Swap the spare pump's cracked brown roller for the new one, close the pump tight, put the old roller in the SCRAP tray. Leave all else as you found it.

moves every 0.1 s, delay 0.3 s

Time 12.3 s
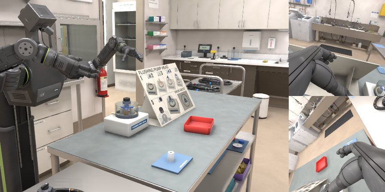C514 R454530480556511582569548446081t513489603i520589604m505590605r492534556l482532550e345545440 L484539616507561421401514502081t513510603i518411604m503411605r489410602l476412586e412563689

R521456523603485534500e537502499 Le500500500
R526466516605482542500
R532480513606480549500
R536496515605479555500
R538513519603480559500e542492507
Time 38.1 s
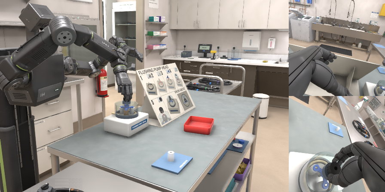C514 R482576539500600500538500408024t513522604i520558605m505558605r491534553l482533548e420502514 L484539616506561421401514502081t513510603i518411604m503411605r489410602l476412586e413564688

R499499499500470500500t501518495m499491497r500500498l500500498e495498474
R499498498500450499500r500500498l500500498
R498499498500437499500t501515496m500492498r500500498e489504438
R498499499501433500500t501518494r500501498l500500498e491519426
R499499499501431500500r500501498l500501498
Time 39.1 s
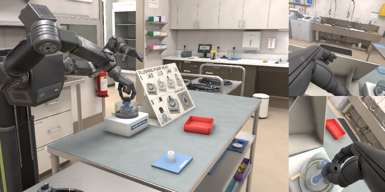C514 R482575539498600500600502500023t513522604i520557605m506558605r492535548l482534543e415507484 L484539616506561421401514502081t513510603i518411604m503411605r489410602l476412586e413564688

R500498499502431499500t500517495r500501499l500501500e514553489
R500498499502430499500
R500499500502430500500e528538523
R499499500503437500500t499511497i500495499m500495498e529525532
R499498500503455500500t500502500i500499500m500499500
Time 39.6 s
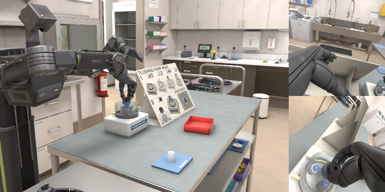C514 R482575539499600498544502590023t513522604i520557605m506558605r492536547l482535543e418531470 L484539616507561421401514502081t513510603i518411604m503411605r489410602l476412586e413564688

R499498500502483500500t500499500i500501500m500501500e509501513
R499499500500519500500t500499500i499502500m500502500
R498499500499547500500t499499500i500502500m500503500e478476476
R498499499500563500500t499498500i500503500m500503500
R497499499501568500500t499493500i500507500m500506500r500500501l500500501e472450487
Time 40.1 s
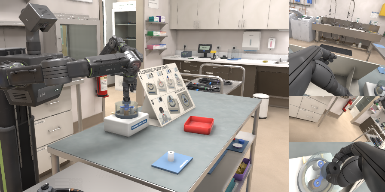C514 R482575539500600500491500600026t515520605i520558605m506559605r492536547l482535543e425537477 L485539616506561421401514502081t513510603i518411604m503411605r489410602l476412586e413564688

R497499500502569499500i500505500r500498505l500498504
R497498501501568499500i500504500r500499503l500499503
R498498500501567499500r500498505l501498505
R499498500501567499500r500499504
R500498498500569498500r500499504
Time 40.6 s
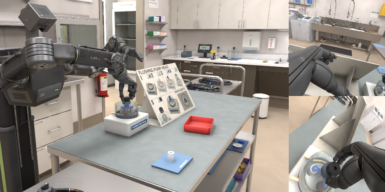C514 R482576539499600499573501568039t513513604i520565605m506565605r492535550l482534545e415521471 L484539616506561421401514502081t513510603i518411604m503411605r489410602l476412586e413564688

R500498498499570498500e515487547
R500498498499571498500l500500501
R500499499499571499500t500504500i500497500m499497500
R499499499498572499500t500509500i500491500m499491500e521504562
R498499500498566500500t500512500i500488500m500488500e515502566
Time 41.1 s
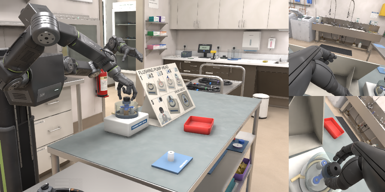C514 R482575539499600501594501466041t513512604i520566605m506566605r492533555l482533549e415501493 L484539616506561421401514502081t513510603i518411604m503411605r489410602l476412586e413564688

R497498501498546500500t500504500i500499500m500498500
Rt501509498i499499499m500499499r500501498l500501498
Rt502514496i499496498m499494497r500500497l501500498
Rm500493497l501500498
Rt501515496i499492499m500492498r500500498l501500498
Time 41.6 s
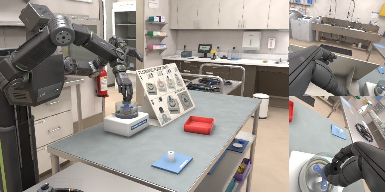C514 R482575540500600501542501409027t512520605i520559605m505560606r492534555l482533550e420502511 L484539616506561421401514502081t513510603i518411604m503411605r489410602l476412586e413564688

Rt501517495i499492499m500492498r500500498l500500498
R499499499500487500500r500500498l500500498
R499499499500465499500t501519494i499491498m500491497r500500498l500500498e493496470
R499499498500445499500r500500498
R498499499500435500500r500500498l500500498e490508434
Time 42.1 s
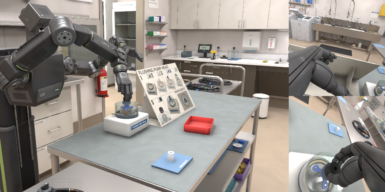C514 R482575539500600500539500408023t513522604i520557605m505558605r492534551l483533546e420502514 L484539616506561421401514502081t513510603i518411604m503411605r489410602l476412586e413564688

R498499499500431500500e491522425
R499499499501431500500
R499499499501431500500r499501499l500501499
R499499499501431499500
R499499499501431499500
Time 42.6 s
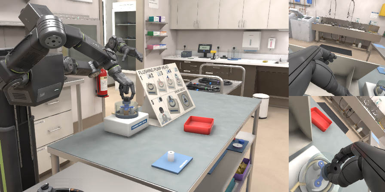C514 R482575539499600500597501476022t513522604i520557605m505557605r492533549l482533544e416506487 L484539616506561421401514502081t513510603i518411604m503411605r489410602l476412586e413564688

R499499499502431499500
R500499499502431499500r500501499l500501500
R500499499502431499500e517554494
R500499499502430500500e524545512
R499499500502430500500t501518495r500501500e530534528
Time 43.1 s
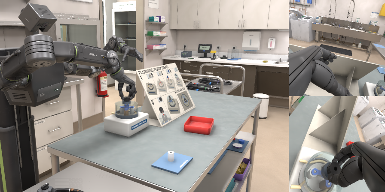C514 R482575539499600499578502562022t512522604i520557605m505557605r491534548l482534543e414519471 L484539616507561421401514502081t513510603i518411604m503411605r489410602l476412586e413564688

R499499501502442500500t500509498i499496499m500496499e527521532
R498499501502461500500t499500500i500499500m499500500r500499500
R498499500501494500500t499499500i500501500m500501500r500499500e504497506
R498499500500528501500t499499500i500502500m500502500
R498499499500554501500t499499500i500503500m501503500e475472474
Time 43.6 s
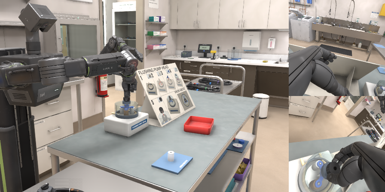C514 R482575539500600500495500600023t514521604i520557605m505557605r492536547l482535543e423536475 L485539616507561421401514502081t513510603i518411604m503411605r489410602l476412586e413564688

R498499499500566500500t499498500i500504500m500504500
R497499500501569499500t500492500i500507500m500507500r500500502l500500501
R497499501501568499500t500493500r500499505l500498504e477435512
R498498501502567499500t500495500l500499503
R498498499501567499500t500499500
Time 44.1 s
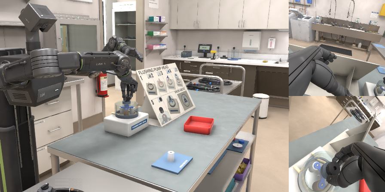C514 R482575539499600498546502589031t513518605i520561605m505561605r492535547l482535543e418529471 L484539616506561421401514502081t513510603i518411604m503411605r489410602l476412586e413564688

R499498498500568499500r500500502l501499503e498452552
R500499498499569498500r500500502e509476548
R500498498499571498500
R500498499499571498500r500500502l500500501
R500498499498571499500t500505500i500495500m500495500l500500501
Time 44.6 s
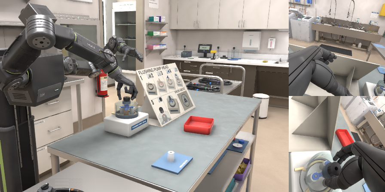C514 R482575540498600501599502510041t513512605i520566605m505566605r492534553l482533548e412503483 L484539616506561421401514502081t513510603i518411604m503411605r489410602l476412586e413564688

R499499500498571499500t500511500i500489500m500489500e521506562
R498499501498561500500t500509500i500490500m500491500e515505559
R497499501498539499500t500506499i499497499m500498499
Rt501511497i499498499m500498498r500500498l500501498
Rt502517495i499494498m500493497l501500498
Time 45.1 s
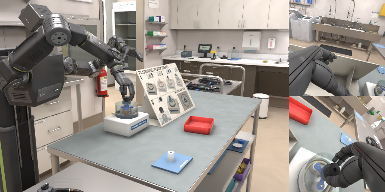C514 R482575539500600501559501420028t513518605i520559606m505559605r492534555l482532550e418501504 L484539616506561421401514502081t513510603i518411604m503411605r489410602l476412586e413564688

R498499499500502500500i499492498m500492497r500500497l501500498
Rt502517495i499490497m500490497l501500498
Rr500500498
R499499499500497500500t502518495r500500498l500500498
R498499499500479500500r500500498l500500498e497499482
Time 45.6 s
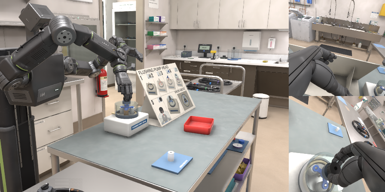C514 R482575539500600500538500408023t512522604i520557605m505558604r492534552l483533547e420502514 L484539616506561421401514502081t513510603i518411604m503411605r489410602l476412586e413564688

R499498499500458500500i498491498r500500498
R498499499500441500500e489499445
R498499499501434500500r500501498l500501499e490512431
R498499499501431500500e491524425
R499499499501431499500
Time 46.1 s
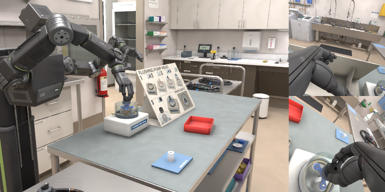C514 R482575539500600500563500422023t513522604i520557605m505557604r492533550l482533545e419501509 L484539616506561421401514502081t513510603i518411604m503411605r489410602l476412586e413564688

R499498499501431499500
R498499499501431499500i499491498r500501499l500501499
R499499499501431499500
R499498499502431499500
R500498499502431499500
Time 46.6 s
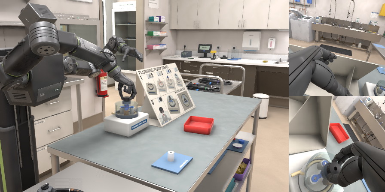C514 R482575539499600499599502512023t513522604i519557605m505557605r492534548l482534544e415509481 L484539616506561421401514502081t513510603i518411604m503411605r489410602l476412586e413564688

R500499499502431499500t500518494r499501499e520552500
R499499499502430499500e526540517
R499499500502432500500t499515496i499493498m500494498
R499499500502447500500t500505499i500497499m500497499r501500500e524515531
R498499500502469500500t500499500i500501500m500501500
